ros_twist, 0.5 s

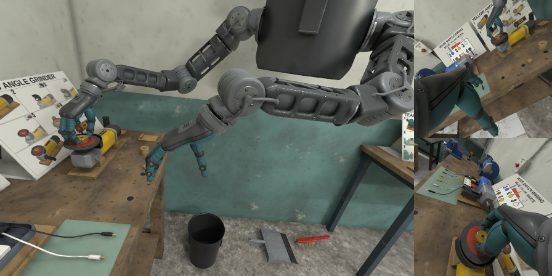R 551 -552 130, 3 -1 -100, 100 -1 3, 27, tips 14 26 124, 24 67 125, 6 69 125, -10 40 59. L 577 -175 163, 0 0 -100, -46 89 1, 96, tips 15 12 123, 21 -106 124, 4 -106 125, -13 -107 122. Base. Camera 890 15 427, -83 -35 -43, -43 90 10

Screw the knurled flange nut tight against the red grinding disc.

right_twist: {linear: {x: 0.004, y: -0.001, z: 0.000}, angular: {x: 0.00, y: -0.02, z: -2.01}}
right_gripper: {position: 0.012}
right_thumb: {thumb_x: 0.000, thumb_y: 0.000, thumb_z: 0.000}
right_index: {index_x: 0.000, index_y: 0.000, index_z: 0.000}
right_middle: {middle_x: 0.000, middle_y: 0.000, middle_z: 0.000}
right_ring: {ring_x: 0.000, ring_y: 0.001, ring_z: -0.002}
left_twist: {linear: {x: 0.000, y: 0.000, z: 0.000}, angular: {x: 0.00, y: 0.00, z: 0.00}}
left_gripper: {position: 0.096}
left_thumb: {thumb_x: 0.000, thumb_y: 0.000, thumb_z: 0.000}
left_index: {index_x: 0.000, index_y: 0.000, index_z: 0.000}
left_middle: {middle_x: 0.000, middle_y: 0.000, middle_z: 0.000}
left_ring: {ring_x: 0.000, ring_y: 0.000, ring_z: 0.000}
cmd_vel: {linear: {x: 0.000, y: 0.000}, angular: {z: 0.000}}
